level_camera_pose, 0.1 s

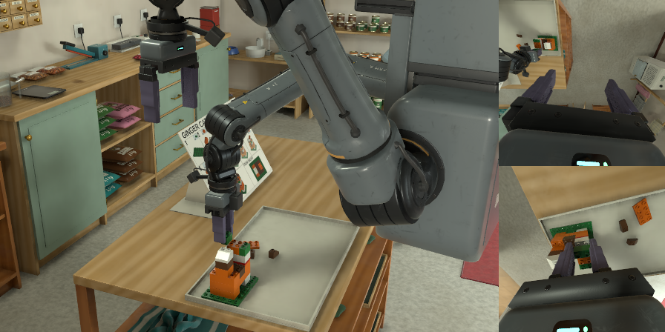R -60 697 1251, 1 100 0, 40 0 92, 30. L -136 298 991, 0 100 0, -53 0 -85, 94. Base. Camera 831, 0 38 92, 100 0 0
R485674563501600500540500592030 L466575498500600500447500415094 B500500500

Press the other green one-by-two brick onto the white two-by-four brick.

R485676563500600500540500592000
